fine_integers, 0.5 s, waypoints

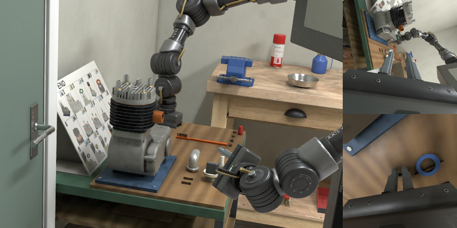R 447 -390 829, 0 0 -100, 64 -77 0, 12. L 537 224 1031, 1 -100 -9, -53 -8 84, 30. Base. Camera 1110 1360 1542, -35 -89 -31, -94 34 8
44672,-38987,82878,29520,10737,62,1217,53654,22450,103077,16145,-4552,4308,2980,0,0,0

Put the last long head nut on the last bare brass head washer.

46065,-36822,90878,25802,17863,37,33,53653,22452,103075,16146,-4553,4308,2980,-3,-5,2
